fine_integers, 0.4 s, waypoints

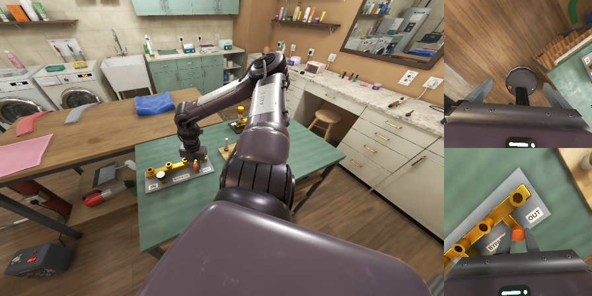R 353 -467 59, 0 0 -100, -99 -14 0, 27. L 470 100 334, 0 0 -100, 0 -100 0, 110. Base. Head -70 44. Camera 83 -80 614, 24 -68 -69, -94 -34 0
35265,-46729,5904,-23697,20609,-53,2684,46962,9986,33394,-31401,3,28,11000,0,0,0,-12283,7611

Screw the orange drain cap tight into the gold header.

35180,-46780,5870,-12835,28694,-32,0,46949,9925,33397,-31410,3,10,11000,-30,-22,-1,-12278,7611
